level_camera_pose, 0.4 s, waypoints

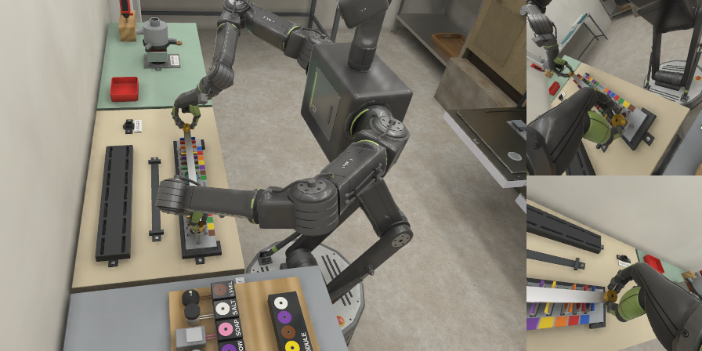R -172 845 1147, 0 100 -1, -97 0 24, 20, tips 14 30 124, 24 65 125, 6 66 125, -10 40 59, -21 39 53. L -90 844 727, -1 100 0, -24 0 -97, 21, tips 16 -30 124, 24 -66 125, 6 -65 125, -10 -40 59, -21 -40 54. Base. Camera 947, 6 67 74, 100 -9 0
R457711537500600499403500524020t500500500i500500500m500500500r500500500l500500500 L478711432499600500476500403021t500500500i500500500m500500500r500500500l500500500 B500500500

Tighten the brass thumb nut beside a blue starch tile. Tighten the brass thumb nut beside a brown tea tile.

R457711537501600499460501591006t502508498i499496499m500494498r500502497l500501498 L478711432499600500409500460006t499495498i499505499m500504499r499498498l500499499
